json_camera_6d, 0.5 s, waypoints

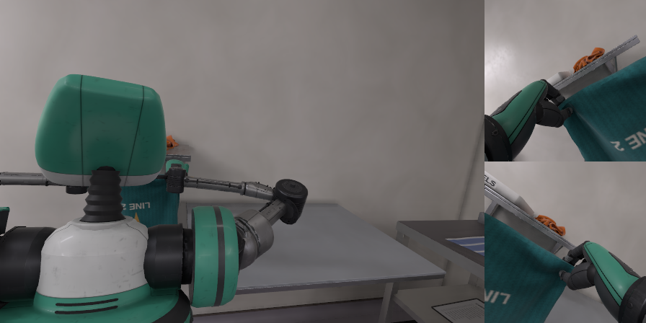R -263 68 969, -27 53 80, -6 -84 54, 3, tips 15 42 122, 22 60 126, 5 61 126, -13 56 122, -28 56 109. L -469 59 915, -16 52 84, 15 85 -50, 0, tips 19 -44 123, 16 -60 126, 4 -56 125, -13 -50 122, -27 -53 109. Base. Camera 1354, 9 -98 -19
{"right": {"position": [-0.263, 0.068, 0.969], "rotation": [-0.962, -0.096, -0.257, -0.059, -0.842, 0.536], "gripper": 0.003, "thumb": [0.015, 0.042, 0.122], "index": [0.022, 0.060, 0.126], "middle": [0.005, 0.061, 0.126], "ring": [-0.013, 0.056, 0.122], "little": [-0.028, 0.056, 0.109]}, "left": {"position": [-0.469, 0.059, 0.915], "rotation": [0.975, -0.046, 0.218, 0.151, 0.855, -0.496], "gripper": 0.000, "thumb": [0.019, -0.044, 0.123], "index": [0.016, -0.060, 0.126], "middle": [0.004, -0.056, 0.125], "ring": [-0.013, -0.050, 0.122], "little": [-0.027, -0.053, 0.109]}, "base": [0.000, 0.000, 0.000]}

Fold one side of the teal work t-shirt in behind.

{"right": {"position": [-0.262, 0.068, 0.968], "rotation": [-0.962, -0.097, -0.256, -0.058, -0.843, 0.535], "gripper": 0.000, "thumb": [0.019, 0.069, 0.109], "index": [0.020, 0.041, 0.118], "middle": [0.005, 0.050, 0.121], "ring": [-0.013, 0.053, 0.121], "little": [-0.028, 0.056, 0.109]}, "left": {"position": [-0.469, 0.059, 0.915], "rotation": [0.975, -0.047, 0.218, 0.152, 0.855, -0.495], "gripper": 0.000, "thumb": [0.020, -0.070, 0.109], "index": [0.019, -0.038, 0.117], "middle": [0.004, -0.048, 0.121], "ring": [-0.013, -0.050, 0.122], "little": [-0.027, -0.053, 0.109]}, "base": [0.029, -0.001, 0.005]}
